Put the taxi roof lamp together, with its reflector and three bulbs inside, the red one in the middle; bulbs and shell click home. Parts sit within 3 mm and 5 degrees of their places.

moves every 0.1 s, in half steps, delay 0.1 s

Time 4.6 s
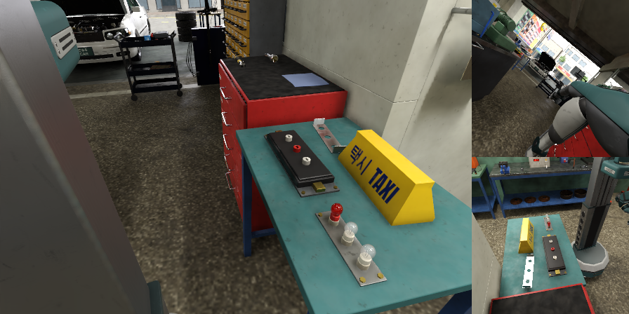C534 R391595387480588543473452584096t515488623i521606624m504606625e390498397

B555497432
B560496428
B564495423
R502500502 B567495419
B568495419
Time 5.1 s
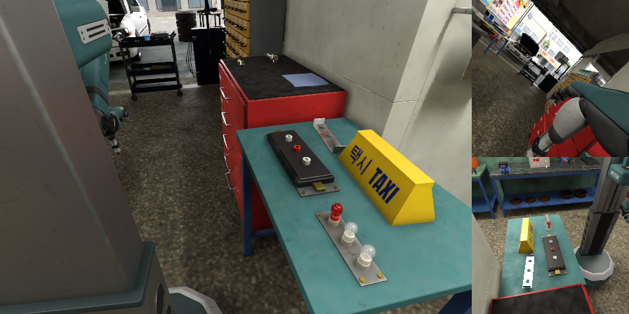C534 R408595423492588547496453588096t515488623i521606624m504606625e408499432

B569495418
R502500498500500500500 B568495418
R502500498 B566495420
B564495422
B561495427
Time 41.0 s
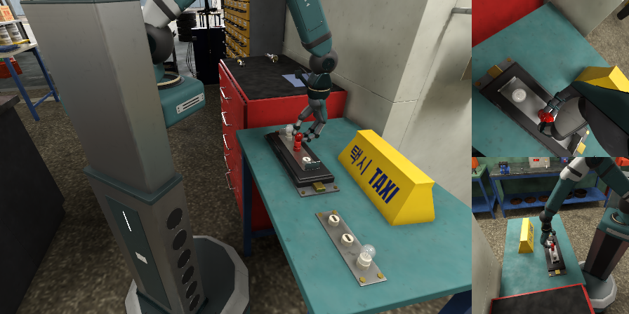C534 R547605429441580488578560515020t516528624i521563626m504565625e507473424

hold
hold
R498510500
R498518498
R500520498
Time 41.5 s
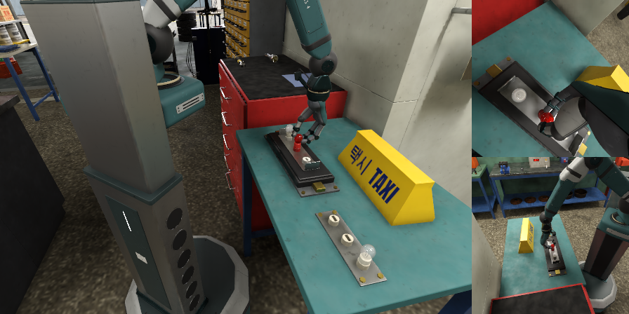C534 R547607429441580488578560515021t515527624i521562625m504564625e508473424

R498522498t501516496i500494498
R496520498t501519495m500499500
Rt501521495i500493498m500498500
R494510498
R494502498
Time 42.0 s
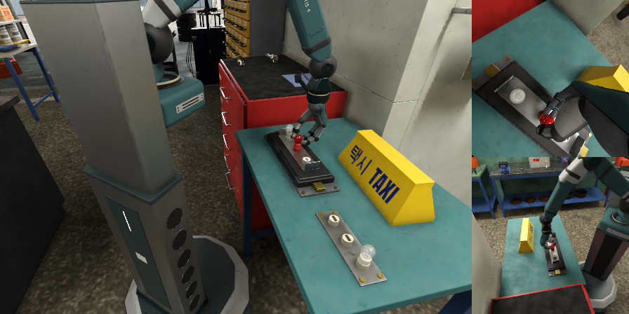C534 R548608429441580488579560515020t516523625i521557624m504559623e509475424

R494496498
R496494498
Rt501519495i499492497m500495499
hold
R498498498t500517495i499490496m500494498
hold
Rt500513497i499492497m500495498
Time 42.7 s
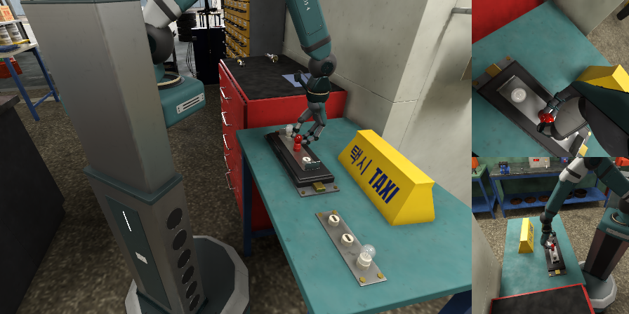C534 R547607429441580488579560515020t516527625i521560625m504563625e508474423

Rt500504499i500497499m500498499
R498500498t500499500i500501500m500501500
Rt500497500i500503500m500503500
R500498498t500495500i500505500m500505500
R500494500t499488499i500516500m500515501
R502484500t499492500i499517500
R506470494i499510500m500508500
R510460482t499500500i500502500
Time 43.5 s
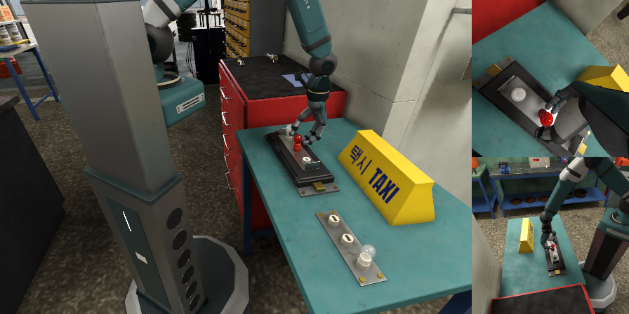C534 R547606429441580488578560515044t515516624i521575625m504575625e507473423

R515460456500502500500t500501500
R518466428500504500500
R520480396500506500500
R521492376500506500500
R519500368500504500500
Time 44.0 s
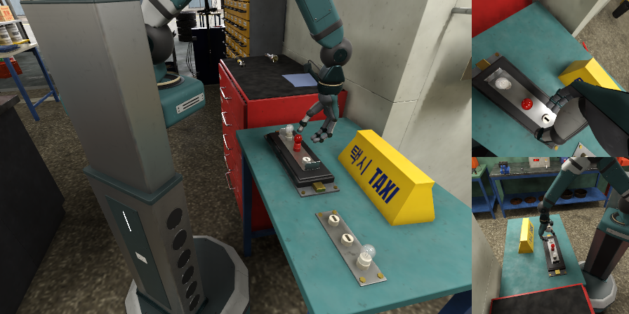C534 R551597414441580490579560513046t515516625i521577625m504577625e504469415

R519500366500502500500
R519500366500502500500
R519500366
R521502364
R521502366500498500500
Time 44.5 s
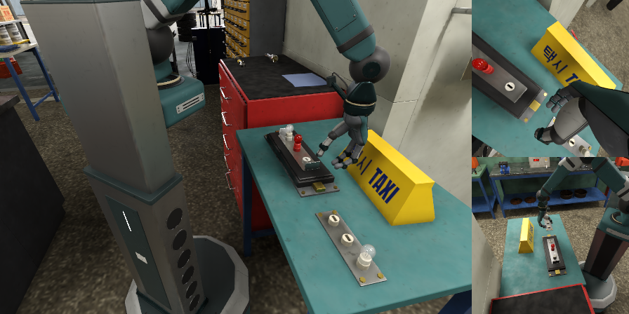C534 R556597379440580492579560511046t515516625i521577625m504577625e506475397

R519500366500496500500
R519500368500494498500
R519506372500494498500
R517512380500494498500
R512526402500494500500
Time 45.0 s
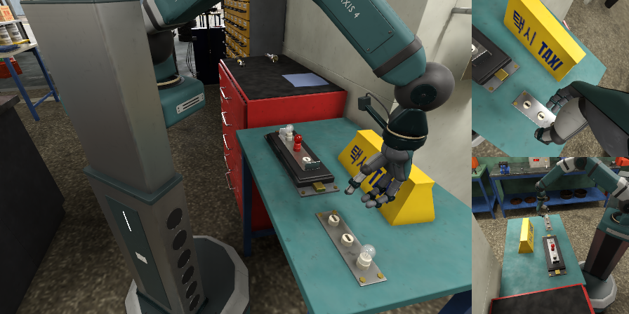C534 R561597344440580490579560513046t515516625i521577625m504577625e507489380

R508540428500494500500
R503550460
R498554482
R496550496498500498500
R494542500
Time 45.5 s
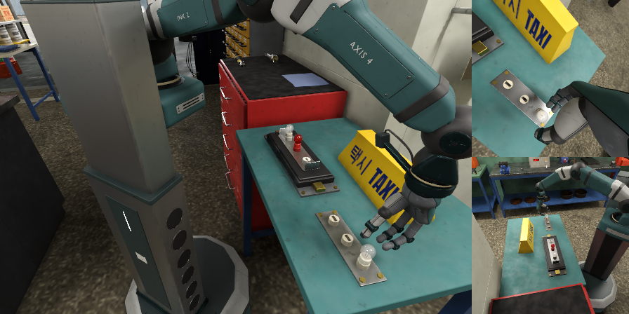C534 R563608327440579488578561516046t515516625i521577625m504577625e509505371

R496528500
R496518500
R498508500
hold
hold
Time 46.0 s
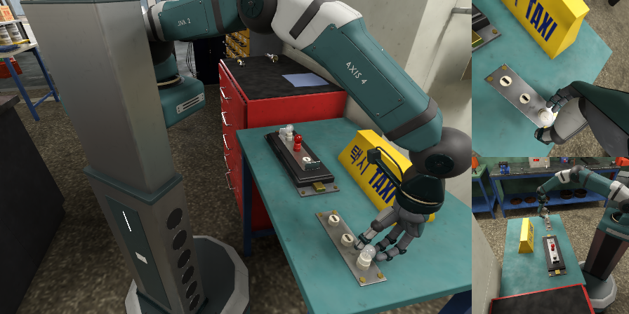C534 R562615327441580488578560516046t515516625i521577625m504577625e510509370

Rt500506500i500495501m500495501
R500500500500502500500t500512500i500489501m500489501
Rt500512500i500488500m500488500
Rt500511500i500490500m500488500
Rt500504500i500493500m500494500
Rt500503499i499497499m501499499
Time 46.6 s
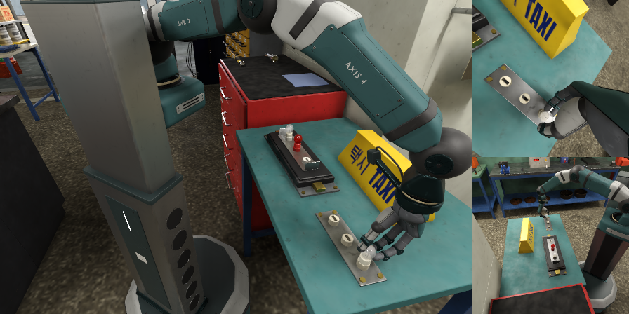C534 R562615327441580489578560515023t515527625i522566626m504566626e510509370

Rt501510497i499494498m501498498
Rt501517494i499491496m501496497
R500494502t501517495i500490497m500495498
R500484502t501510497i500493498m500496499
R500468500
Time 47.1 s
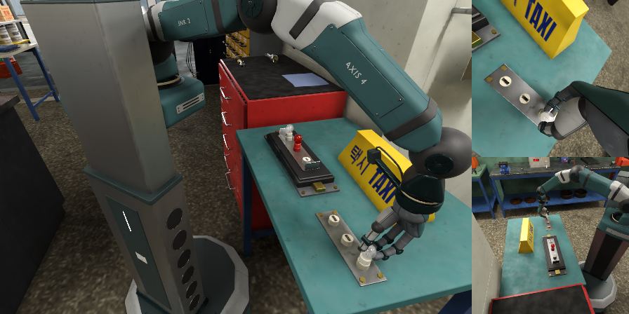C534 R562614327441580489578560515020t515529624i521564625m504566625e510509370

R500454502
R498440510m500496498
R495434524
R493440548500502500500
R490452574500504500500
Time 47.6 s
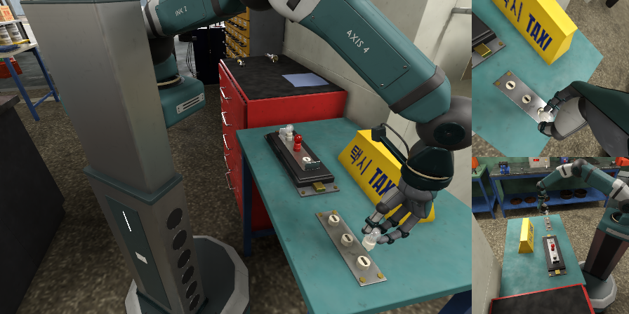C534 R561602329441580488579560515021t515529624i522564626m504565625e508498372

R488472600500506502500t501512497i499492498m500495499
R485486618t501513496i499490497m501495498
R483496628500504502500t501515496i499489497m501494498
R481500630
R481502630
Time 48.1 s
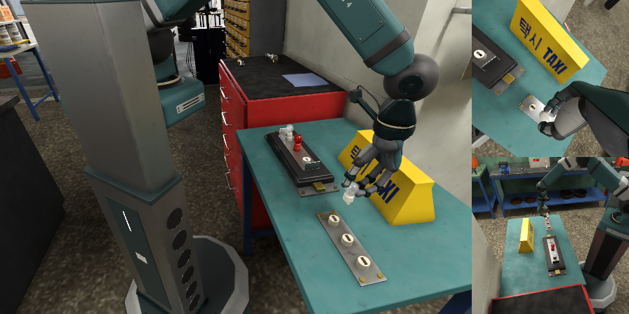C534 R558595356441580490579560512020t515529624i521564626m504565625e505481386

R481502630
R483502630500498500500
R483502630
R483506624500496502500
R486510610500496502500
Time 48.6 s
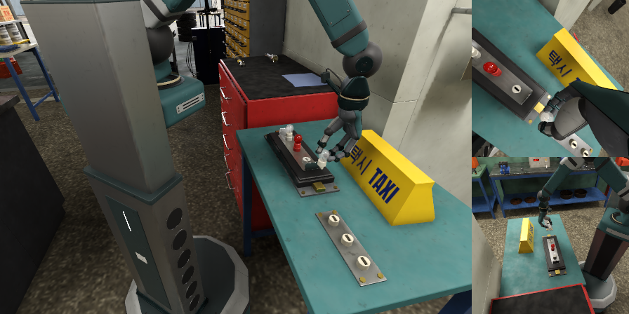C534 R553596390441580490579560513020t515529624i521564626m504565625e504471403

R488518584500496500500
R493524558
R495522530
R500518512t501510498i499493498m500496499
hold
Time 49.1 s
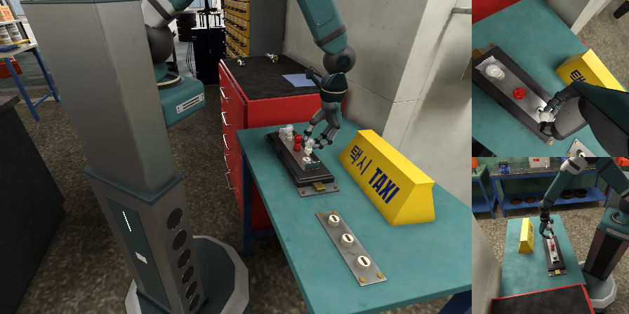C534 R551600410441580488579560515020t515529624i521564626m504565625e505471413

hold
Rt501511497
hold
R500500500
R500506502500496500500
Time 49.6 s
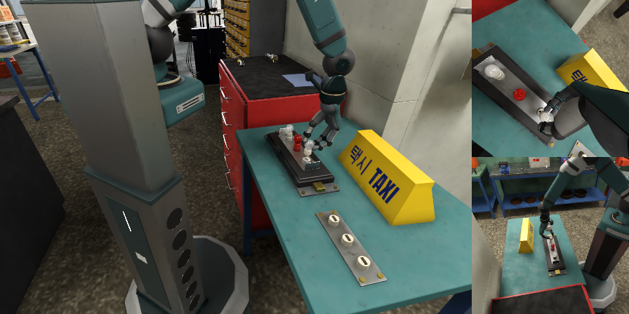C534 R551601410441580489579560515021t515529624i521564626m504565625e506472413

R502510502500494500500
R502512502
R500514500
R498514500
R500512500
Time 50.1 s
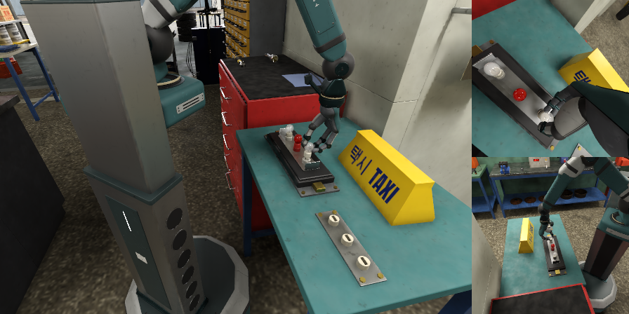C534 R551604411441580487578560517021t515529624i521564626m504565625e507473413

R500508500
hold
hold
hold
R500510500
R498518498
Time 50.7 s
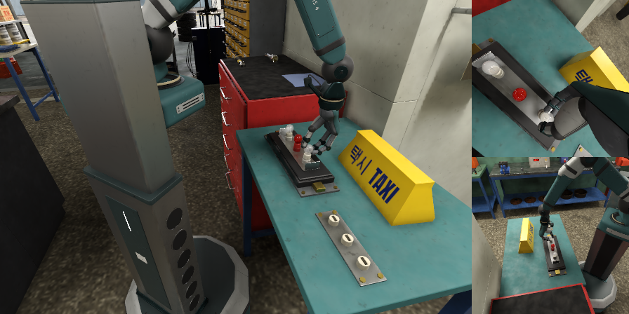C534 R551606411441580487578560517021t515529624i521564626m504565625e508474413

R498520498
R498522500t501514496i500495498m500498499
R496520500t501518495
Ri500494498m500499500
R494508498
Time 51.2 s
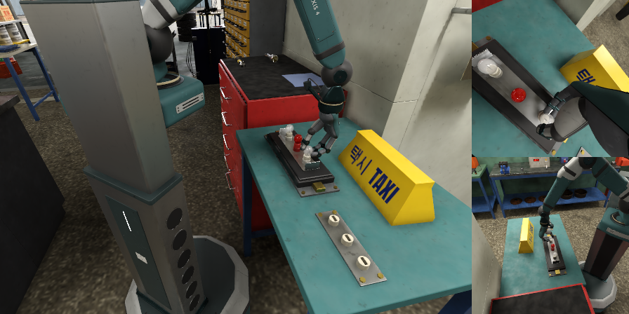C534 R551608411442580487579560517021t516524625i521559623m504560623e510476413

R494502498
R496496498
R496494498
R498494498
Rt500516496i499491497m500495498
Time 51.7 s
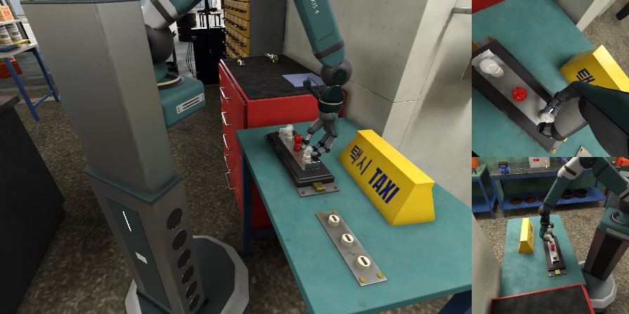C534 R551607410442580487578560517020t516527624i521561624m504563624e509475413

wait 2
R500500500t500507498i500495498m500497499
Rt501500500i501500500m501500500
Rt500498500i500502500m500503500
R500498498t500497499i500505500m500505500
R500492500t499491500i499512501m500512501
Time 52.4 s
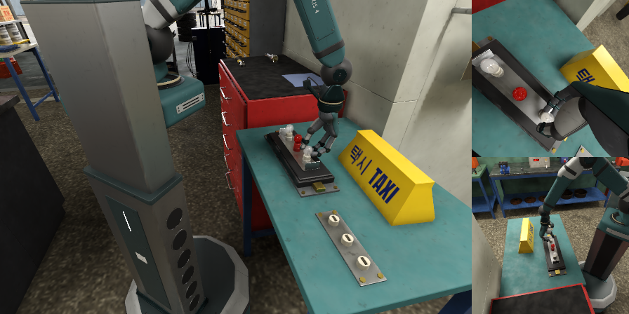C534 R550607410442580487578560517023t516526625i522563625m504565624e509475413

R502482500500498498500t499479500i499527500m500522501
R504464500500498494500t499473500i500531500m500524501
R506448500498498488500i500521500m500520500
R516434496498500482500
R530430489497500476500
